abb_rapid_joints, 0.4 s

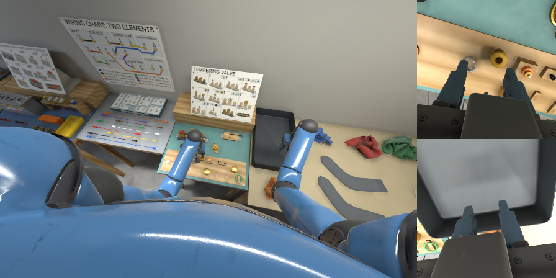R joints 18 20 87 0 -107 -18, 530 -361 142, 0 0 -100, 0 -100 0, 36. L joints -12 -1 101 0 -101 18, 424 143 74, 0 1 -100, 10 -99 -1, 53. Torso joints 758. Base. Head 11 60. Camera 95 12 882, 49 9 -87, 19 -98 0
T_ROB_R: MoveAbsJ [17.9,19.9,86.8,0.0,-106.9,-17.8], vmax, fine, tool0;
T_ROB_R: g_MoveTo 35.6;
T_ROB_L: MoveAbsJ [-12.1,-0.6,101.5,-0.3,-100.8,17.9], vmax, fine, tool0;
T_ROB_L: g_MoveTo 53.2;
Set_torso [758.2];
Set_base [0.0,0.0,0.0];
Set_head [10.8,60.2];

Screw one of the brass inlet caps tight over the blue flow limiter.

T_ROB_L: MoveAbsJ [-24.9,-7.0,105.6,0.1,-98.4,32.5], vmax, fine, tool0;
Set_base [-0.1,0.0,0.0];
Set_head [10.7,60.2];
